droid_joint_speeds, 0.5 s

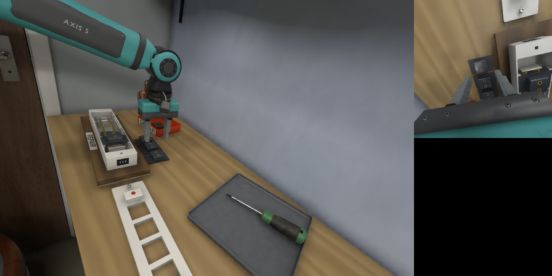R joints -9 6 101 0 73 -92, 699 105 88, 0 0 -100, -98 -20 0, 53. Camera 584 -435 389, 43 78 -45, 90 -39 19

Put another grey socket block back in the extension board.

[0.00, 0.02, 0.03, 0.00, -0.05, 0.00, 0.52]
